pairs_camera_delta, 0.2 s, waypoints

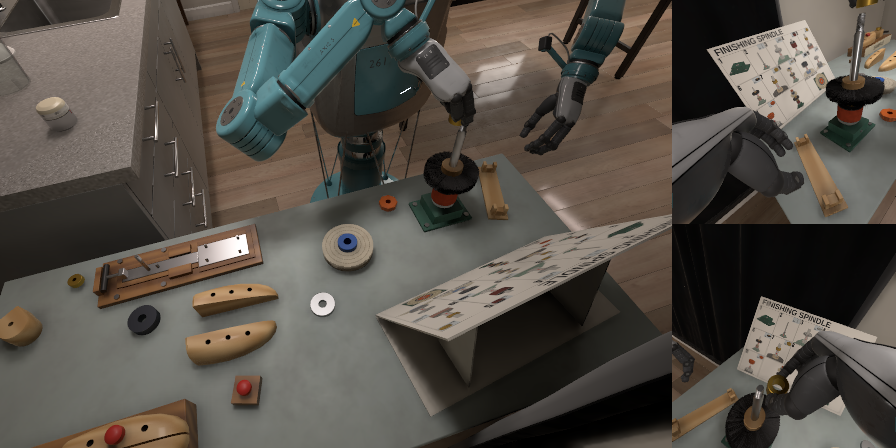R 209 -188 600, 46 38 80, 40 72 -57, 14, tips 15 26 124, 15 65 125, 7 45 63. L 428 -187 778, -41 55 73, 0 -80 60, 33, tips 15 -23 124, 23 -71 125, 7 -71 125. Base. Camera 661, -5 -60 -80

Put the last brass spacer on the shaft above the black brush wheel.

R: position x=+15 y=-14 z=+4 rotation rx=-0.1 ry=-1.5 rz=-2.0 grip=-14 thumb thumb_x=+1 thumb_y=+11 thumb_z=-2 index index_x=+2 index_y=-9 index_z=-2 middle middle_x=+0 middle_y=+0 middle_z=+0 | L: position x=+0 y=+0 z=+0 grip=+1 thumb thumb_x=+1 thumb_y=-1 thumb_z=+0 index index_x=+0 index_y=+0 index_z=+0 middle middle_x=+0 middle_y=-1 middle_z=+0 | base forward=+0 left=+0 turn_left=+0.0
